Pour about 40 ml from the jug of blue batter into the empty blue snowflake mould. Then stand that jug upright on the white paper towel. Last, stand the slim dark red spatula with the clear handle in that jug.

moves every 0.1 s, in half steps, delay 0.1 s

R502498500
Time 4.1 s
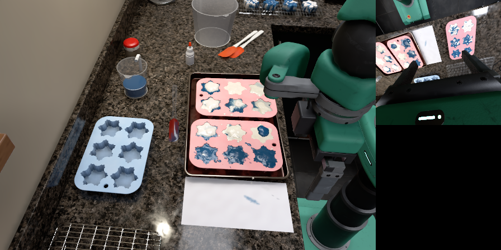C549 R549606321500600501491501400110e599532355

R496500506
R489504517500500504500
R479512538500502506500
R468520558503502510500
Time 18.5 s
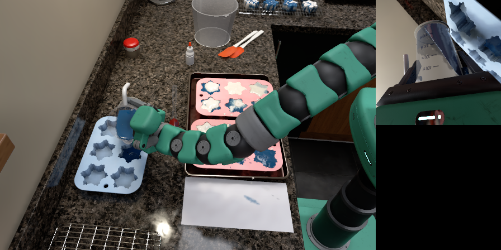C549 R457662394424526559486583446092e555606359

R504496504464500497500
R504492500464500497500
R512492493466498494500
R519492487469496490500
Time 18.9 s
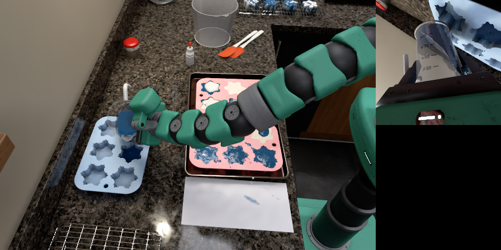C549 R457662394425543550489566426092e556596362

R530488476471494486500
R542490469471492482500
R547494462471490482500
R547490460473488482500
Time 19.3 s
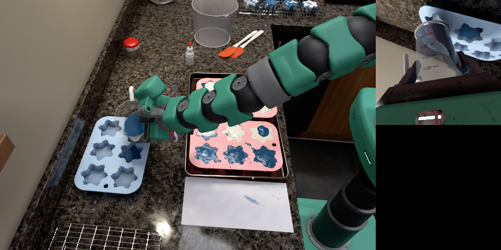C549 R465660388428560534500549413092e560581364

R551496458472486480500
R551498456472482480500
R555498454475480482500
R557498454477478484500
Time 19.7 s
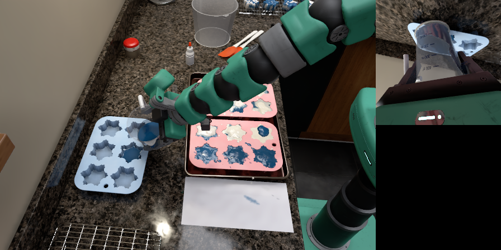C549 R475660379434574513516531406092e564569376

R557500452477476486500
R561502451477474488500
R564502449479472491500
R566504447479470493500
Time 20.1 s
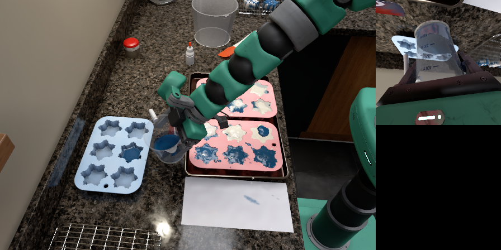C549 R488660369440579489535514407092e570566392

R566502447482470497500
R570504447482468501500
R574508444484466503500
R574508446486466505500
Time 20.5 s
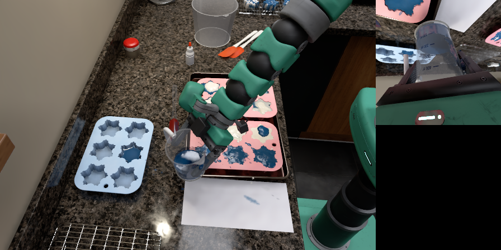C549 R502662358445576467554502416092e576569404

R576510444488468507500
R573514451490474507500
R563522459492482505500
R550528468494490502500e500502466
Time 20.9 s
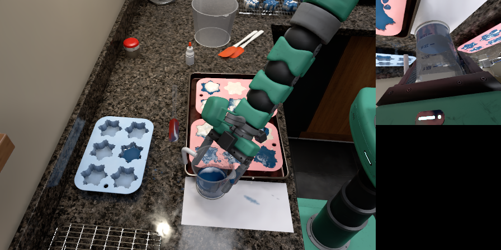C549 R516665347449571451569500427092e579570403

R541532479e495506458
R529532488
R520530493
R508520497500500500500
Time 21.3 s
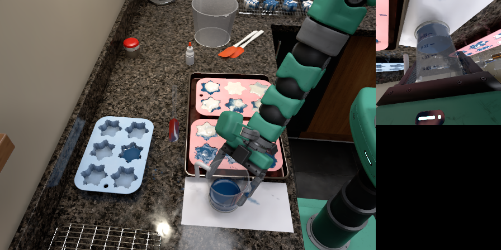C549 R523672343449569449570498429092e578571394

R504510502
hold
hold
hold
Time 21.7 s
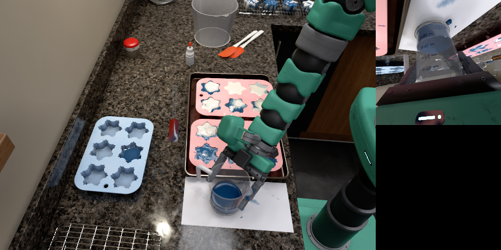C549 R523673343449569449570498429092e577572393

hold
hold
hold
hold
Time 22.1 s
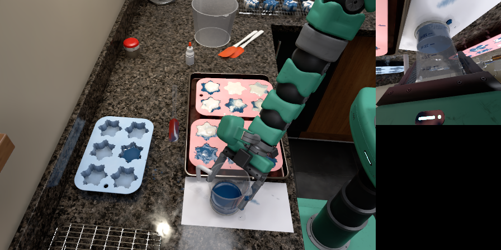C549 R523673343449569449570498429092e577572393

hold
hold
hold
hold
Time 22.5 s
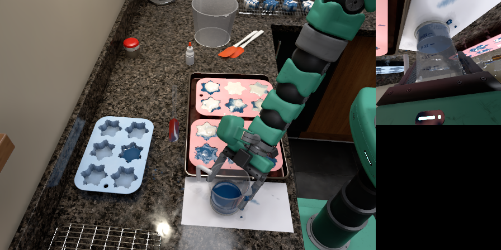C549 R523673343449569449570498429092e577572393

hold
hold
hold
hold
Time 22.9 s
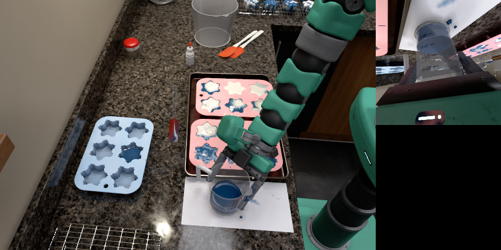C549 R523673343449569449570498429092e577572393

hold
hold
hold
hold
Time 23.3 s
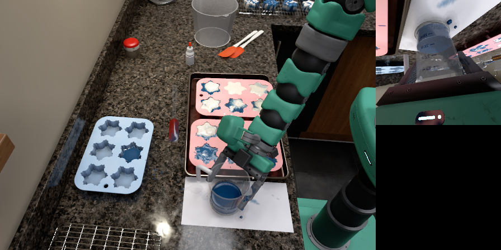C549 R523673343449569449570498429092e577572393

hold
hold
hold
hold
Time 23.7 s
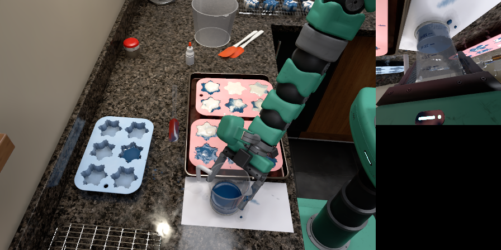C549 R523673343449569449570498429092e577572393

hold
R500498500
R500502500
R502506500
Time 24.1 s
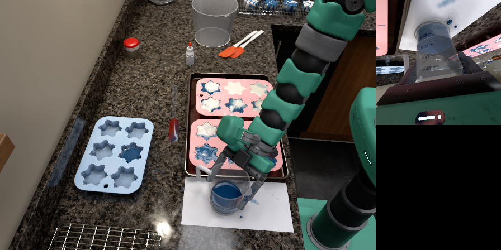C549 R523674343449569449570498429092e577572393

R502508502
R500506502
R500506500
R502496500
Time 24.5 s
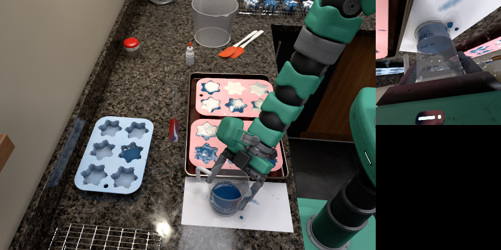C549 R523675343449569448570498429092e576573392

hold
R500496500
hold
hold
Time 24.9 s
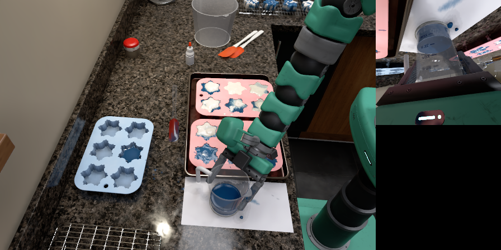C549 R523675343450570449570498429092e576573393

hold
R500498500500500500518
hold
R502496500
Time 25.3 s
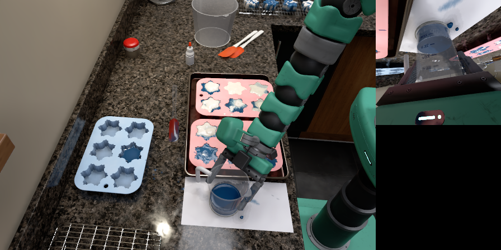C549 R523675343450570449570498429110e576573393

hold
hold
R500498500
hold
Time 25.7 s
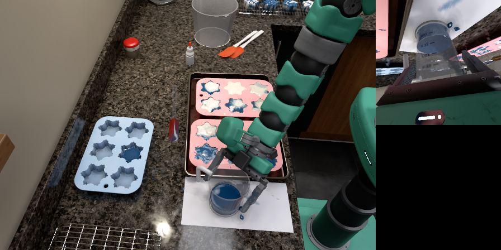C549 R523675343450570449570498429110e576573393

hold
hold
hold
hold
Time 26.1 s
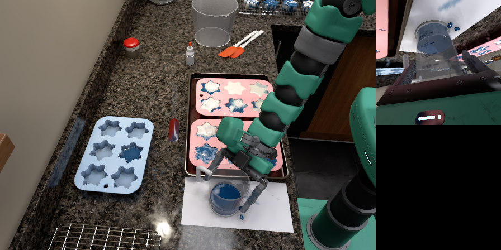C549 R523675343450570449570498429110e576573393

hold
hold
R504492504
R511486509
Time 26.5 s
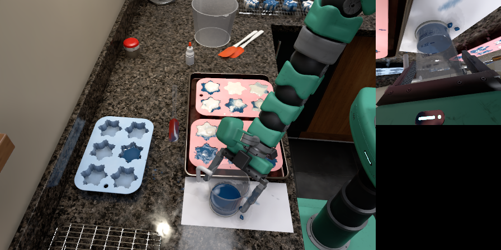C549 R523675343450570449570498429110e576573393

R519474517
R526464522
R530456530
R531456538502498500500
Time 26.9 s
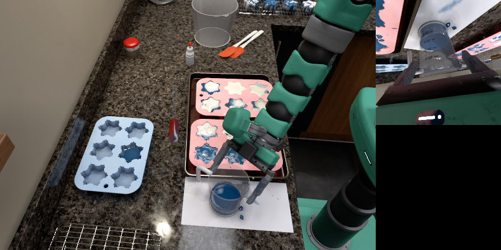C549 R528668348449569449570499428110e583568400

R525466540504494498500
R515474537506492496500
R507478538506492496495
R501482536506492498500
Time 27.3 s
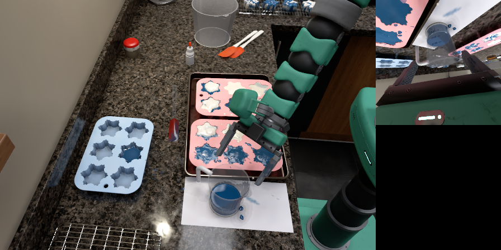C549 R531662357452572449573500431110e590568418

R494488534508492497500
R490494533510492497500
R488494533508494497500
R490494533508494497500e510526529
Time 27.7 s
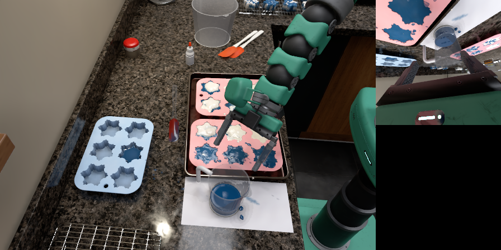C549 R529661365456575451576502435105e595578432

R487496537510490497491e505514520
R470502562516486495500e487504513
R454506586522480492489e472492504
R445508592524478492500e453478489
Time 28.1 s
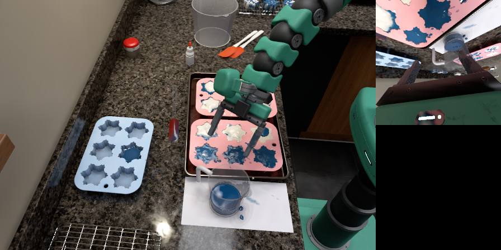C549 R524662377465582454583504444085e593580436

R443508594525478492488
R441510595525478492500
R441512599527476492487
R441512595527478492500
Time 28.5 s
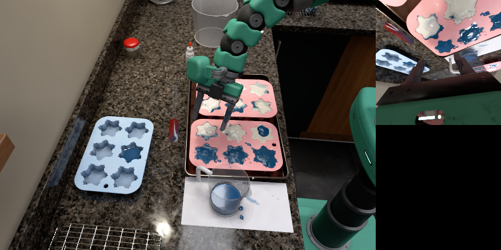C549 R513665398478590463592506461060e582579431

R442508590526480494500
R442508588526480494487e405476459
R444510584526480494500e402478477
R447520594527478490492e398506477
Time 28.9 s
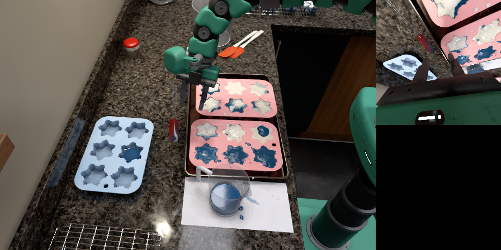C549 R502665415486596475597508475047e566576423

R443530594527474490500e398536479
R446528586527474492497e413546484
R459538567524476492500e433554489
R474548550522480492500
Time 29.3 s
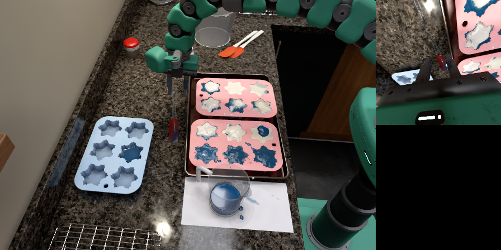C549 R491673432497600490600502494036e548586420

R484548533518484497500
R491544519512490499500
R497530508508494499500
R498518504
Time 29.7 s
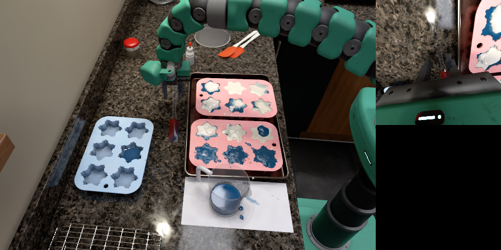C549 R489683437501600499600499503036e542594418

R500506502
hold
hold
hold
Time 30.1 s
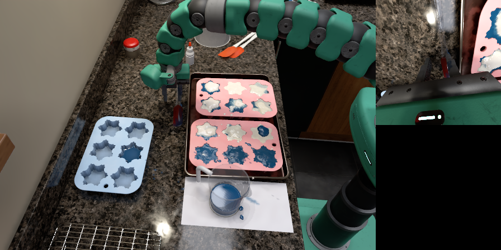C549 R489684437500600500600500503036e542595418

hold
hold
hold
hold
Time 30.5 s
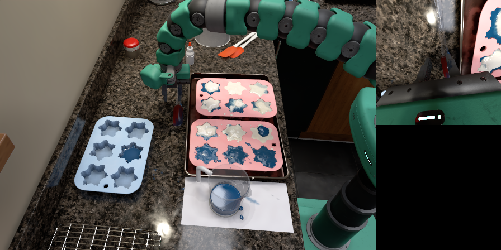C549 R489684437500600500600500503036e542595418

hold
R505494508
R507490520
R511486539
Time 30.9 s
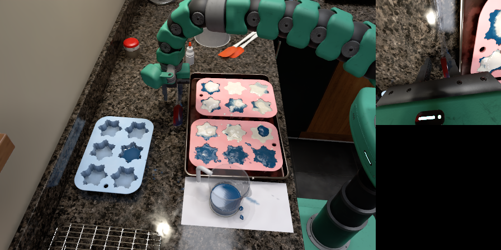C549 R489683439500600500600500503036e543594419

R514488551500502500500
R514496559
R514504555500502500500
R513508543
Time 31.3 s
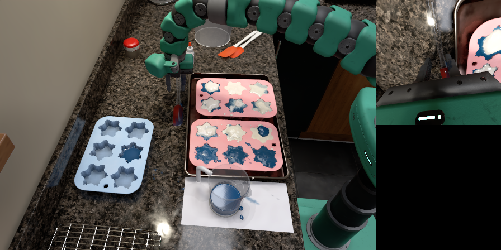C549 R492683450500600500600500502036e544596426

R510504527
R505500512
hold
hold
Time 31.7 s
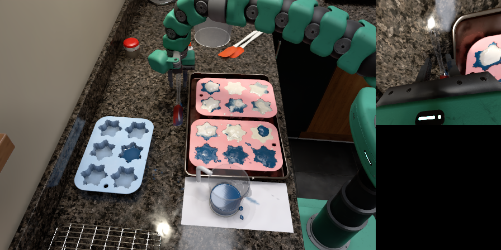C549 R493684454501600500600499502036e544597429

hold
R502498500500500500491
R502502500
R502506500
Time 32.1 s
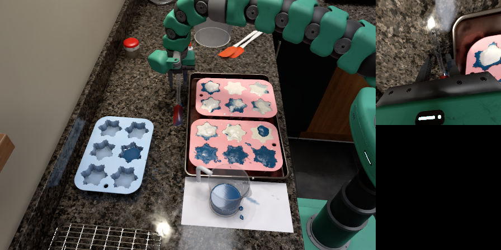C549 R493684454501600500600499502027e544597429

R502508500
R504508500
R504508500
R502508500
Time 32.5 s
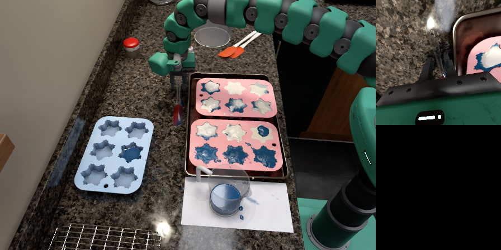C549 R494687454501600500600499502027e544598429

R500506500
R500506500
R502506500
R502508500
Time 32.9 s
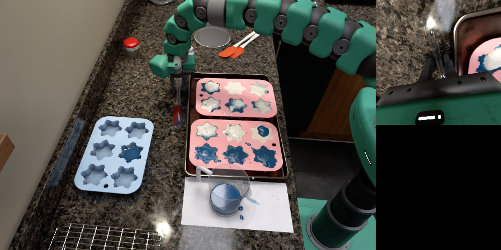C549 R493689454501600500600499502027e544599429

R502508500
R500508500
R502496500
hold
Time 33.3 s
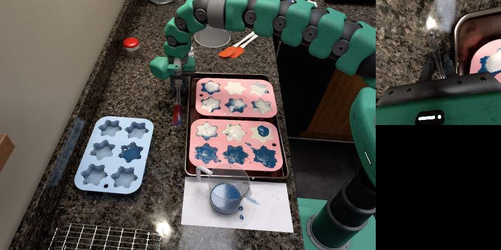C549 R493690454501600500600499502027e544600429

hold
hold
R500498500
hold
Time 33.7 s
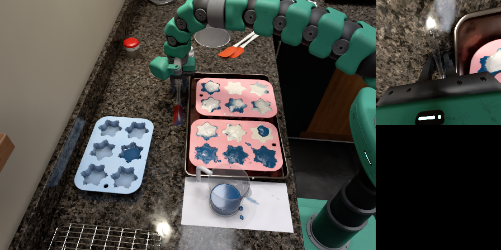C549 R493690454501600500600499502027e544600429

hold
hold
R502496500500498502473
hold
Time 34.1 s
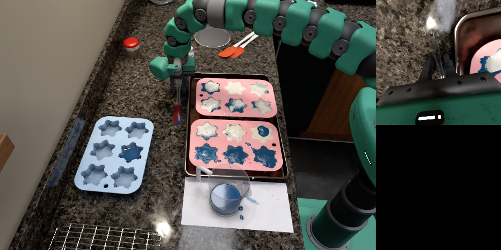C549 R493690454500600500600500503027e544600429

R502496500500500500500
hold
hold
hold
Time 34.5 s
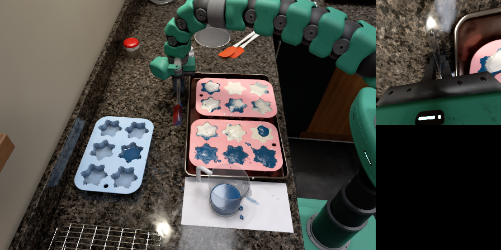C549 R493690454500600500600500503012e544600429

R502490500
R502482500
R502466500
R502454494502498500500
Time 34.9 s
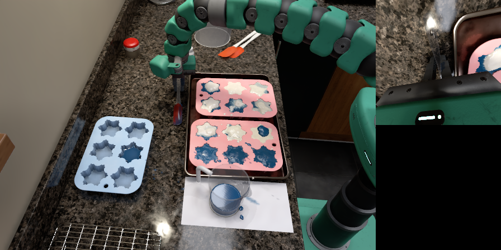C549 R494687454500600500600500503012e545597429

R505442480506496502500
R507436463512494503500
R514432447518492503500
R515428433524490502500
